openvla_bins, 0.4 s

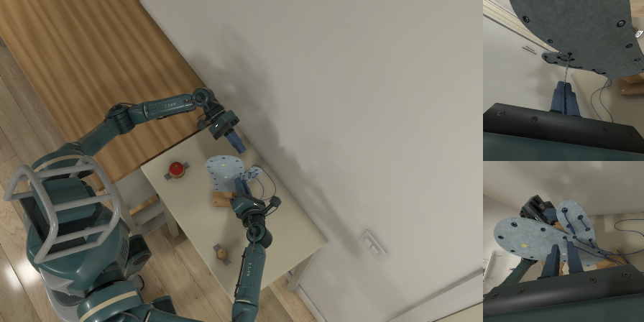R -2 69 1637, -26 -71 65, 69 34 64, 15. L -1 -38 1693, 59 81 -3, -45 35 82, 1. Base. Camera 1754, 3 -42 -91

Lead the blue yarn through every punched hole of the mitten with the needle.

128 114 108 128 127 126 34 129 116 104 128 128 128 0 128 128 128
